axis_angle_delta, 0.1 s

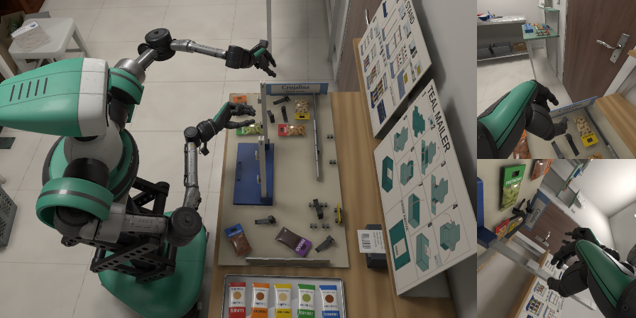R 481 252 997, 100 1 0, -1 100 -2, 24, tips 14 27 124, 23 66 125, 6 66 125, -10 41 60, -22 41 54. L 556 453 1034, 58 -1 -82, -1 -100 0, 22, tips 15 -21 124, 15 -73 126, 6 -43 74, -10 -40 66, -21 -39 60. Base. Camera 575 -680 2079, -10 57 -82, 100 6 -7

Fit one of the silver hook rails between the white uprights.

right position: -1.3 -1.0 -0.1; rotation: -0.61 -0.18 0.77 3.9; gripper: 2.6; thumb: 0.1 -0.1 0.0; index: 0.0 0.1 0.0; middle: 0.0 0.1 0.0; ring: 0.0 0.0 0.3; little: 0.1 -0.2 0.3
left position: 0.0 0.0 0.0; gripper: 2.2; thumb: 0.0 0.0 0.0; index: 0.0 0.1 0.0; middle: 0.0 0.0 0.0; ring: 0.0 0.0 -0.1; little: 0.0 0.0 -0.1
